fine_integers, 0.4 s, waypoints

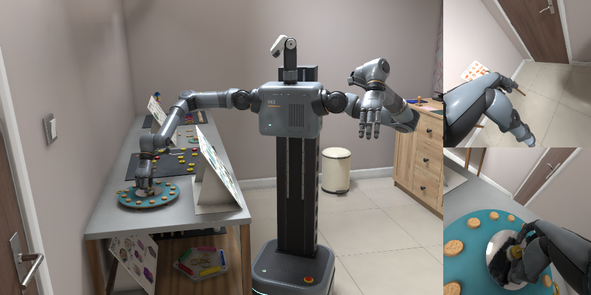R 542 -519 37, 0 -2 -100, 98 21 0, 18, tips 17 22 107, 26 70 109, 6 43 73, -13 40 65. L 477 375 349, 0 0 -100, -100 0 0, 96, tips 17 13 122, 29 -106 123, 6 -107 125, -18 -107 121. Base. Camera 1896 460 736, -87 -39 -30, -39 92 -5
54236,-51852,3677,19628,24385,-204,1827,1686,2218,10744,2612,7041,10884,560,4350,7291,-1313,4016,6524,47692,37479,34915,22209,-22215,3,9600,1684,1261,12196,2906,-10596,12350,560,-10688,12460,-1800,-10703,12099,0,0,0

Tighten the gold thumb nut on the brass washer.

54285,-51616,3666,10674,29492,-247,1867,1661,2154,10721,2575,7052,10878,560,4357,7459,-1326,4030,6580,47668,37441,34935,22206,-22218,0,9600,1684,1261,12196,2906,-10596,12350,560,-10688,12460,-1799,-10703,12098,-11,-2,-2
